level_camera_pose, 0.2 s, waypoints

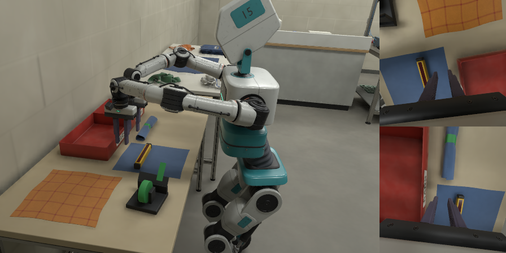R -237 667 1404, 0 100 0, 98 0 -20, 30. L -267 668 1267, 0 100 0, -98 0 20, 31. Base. Camera 770, 2 42 91, 100 -5 0
R441667601500600500598500480030 L433667567500600500402500520031 B500500500

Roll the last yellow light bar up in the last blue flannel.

B500500527
